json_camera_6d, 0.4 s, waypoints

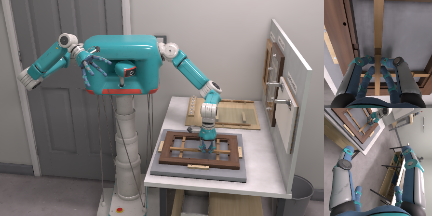R -289 -155 1609, 68 72 -11, -23 7 -97, 126, tips 0 -73 123, 72 0 123, 0 72 123, -72 0 123. L 221 205 1731, 2 90 43, -61 -34 72, 18, tips 0 15 122, 16 0 123, 0 -16 122, -14 0 122. Base. Camera 1769, -1 -91 -41
{"right": {"position": [-0.289, -0.155, 1.609], "rotation": [0.696, -0.687, -0.211, -0.230, 0.065, -0.971], "gripper": 0.126, "thumb": [0.000, -0.073, 0.123], "index": [0.072, 0.000, 0.123], "middle": [0.000, 0.072, 0.123], "ring": [-0.072, 0.000, 0.123]}, "left": {"position": [0.221, 0.205, 1.731], "rotation": [-0.795, 0.273, -0.541, -0.606, -0.336, 0.721], "gripper": 0.018, "thumb": [0.000, 0.015, 0.122], "index": [0.016, 0.000, 0.123], "middle": [0.000, -0.016, 0.122], "ring": [-0.014, 0.000, 0.122]}, "base": [0.000, 0.000, 0.000]}

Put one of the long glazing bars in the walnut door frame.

{"right": {"position": [-0.289, -0.155, 1.609], "rotation": [0.696, -0.687, -0.210, -0.230, 0.065, -0.971], "gripper": 0.126, "thumb": [0.000, -0.073, 0.123], "index": [0.072, 0.000, 0.123], "middle": [0.000, 0.072, 0.123], "ring": [-0.072, 0.000, 0.123]}, "left": {"position": [0.221, 0.213, 1.737], "rotation": [-0.795, 0.269, -0.544, -0.606, -0.342, 0.718], "gripper": 0.003, "thumb": [0.000, 0.000, 0.114], "index": [-0.007, 0.001, 0.109], "middle": [0.002, 0.006, 0.109], "ring": [0.007, 0.001, 0.110]}, "base": [0.000, 0.000, 0.000]}
